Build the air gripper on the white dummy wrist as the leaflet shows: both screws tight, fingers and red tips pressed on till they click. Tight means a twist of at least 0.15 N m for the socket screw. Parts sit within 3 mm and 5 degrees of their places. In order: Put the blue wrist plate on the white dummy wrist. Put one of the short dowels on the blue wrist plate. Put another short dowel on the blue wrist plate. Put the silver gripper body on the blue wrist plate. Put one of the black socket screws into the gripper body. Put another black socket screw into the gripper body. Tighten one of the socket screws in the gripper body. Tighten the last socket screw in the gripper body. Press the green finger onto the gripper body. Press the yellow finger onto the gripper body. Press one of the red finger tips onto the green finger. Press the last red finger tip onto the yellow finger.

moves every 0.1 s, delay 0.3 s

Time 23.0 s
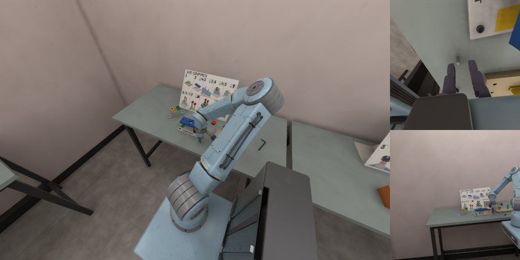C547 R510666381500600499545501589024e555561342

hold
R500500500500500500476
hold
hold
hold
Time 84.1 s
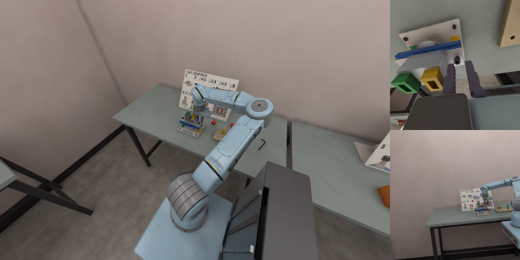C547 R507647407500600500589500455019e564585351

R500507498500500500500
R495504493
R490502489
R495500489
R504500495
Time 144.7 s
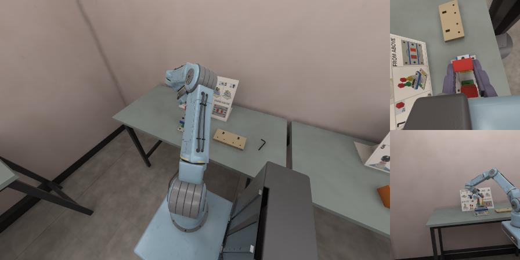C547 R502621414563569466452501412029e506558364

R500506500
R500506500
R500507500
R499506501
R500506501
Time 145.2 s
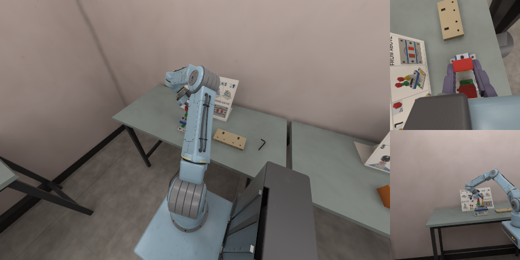C547 R501624414563570466452501412029e509560366

R500506501
R499506500
R499507501
R499508501
R500509501
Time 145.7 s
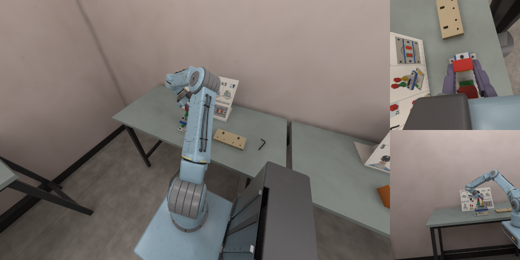C547 R501626414563570466452501412029e509562367

R500508501
R499509501
hold
hold
R500504501
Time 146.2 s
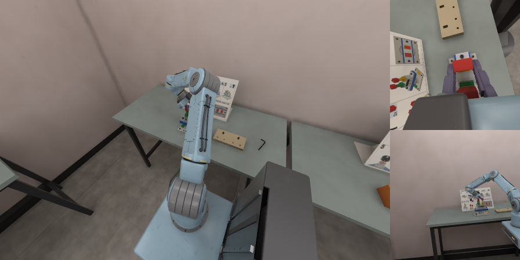C547 R501628414563570466452501412029e509563368

R500500501
R499499500
hold
R499499501
hold
hold
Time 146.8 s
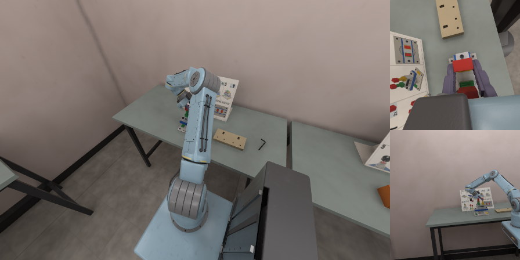C547 R501627414563570466452501412029e510562367

R500499500
hold
hold
R500500500
hold
hold
hold
R500500500
hold
hold
hold
R500500500500500500510
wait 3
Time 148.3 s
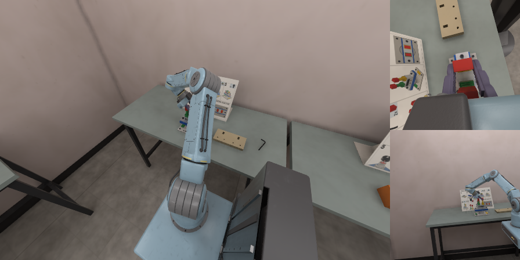C547 R501627414563570467452501412029e510562367

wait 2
R500499501
R500496502
R497489503
R494481503
R491471498
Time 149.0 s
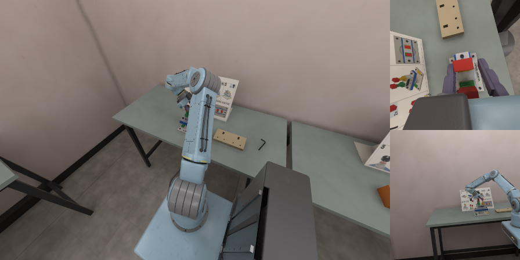C547 R502627414563570467452501412039e510562367

R491463490
R495461477
R498464467500500500533
R500469469
R499475477
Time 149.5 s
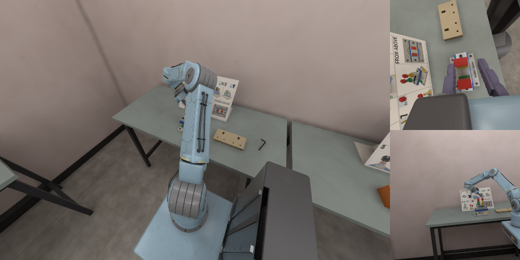C547 R498613412563570467452501412039e505552359

R499483486
R499489492
R499494497
hold
hold
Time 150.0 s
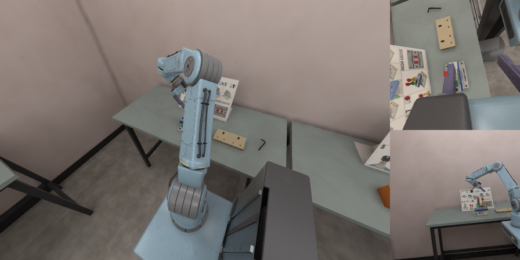C547 R497599399563571467452501412072e506541349

hold
R495500504504500507500
R489501508509500516500
R485502511513500524500
R480501514515500530500
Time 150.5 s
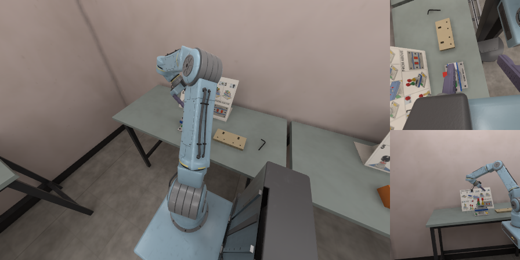C547 R496598399560573468452501412072e507541348

R478500515516500533500
R478499515516500532500
R481497512514500527500
R486497509511500520500
R492498505506500511500
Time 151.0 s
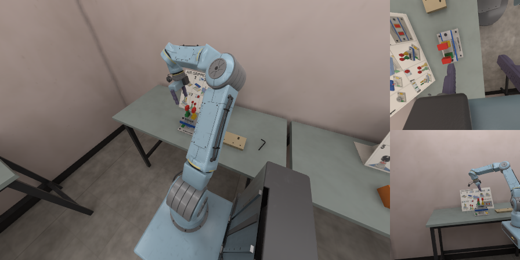C547 R486599406514599492452500412072e529546346

R498500502502500504500
R499500500
hold
hold
hold
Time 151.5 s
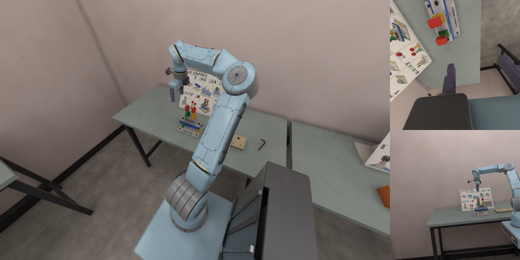C547 R482598409496600502452500412072e537550345

hold
hold
hold
hold
hold
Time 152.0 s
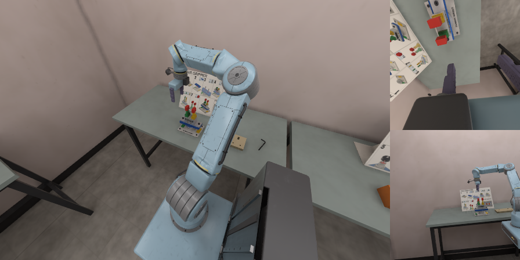C547 R482598409496600502452500412072e537550345

hold
hold
hold
hold
hold
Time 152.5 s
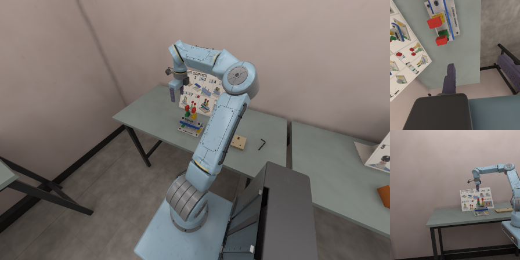C547 R482598409496600502452500412072e537550345

done
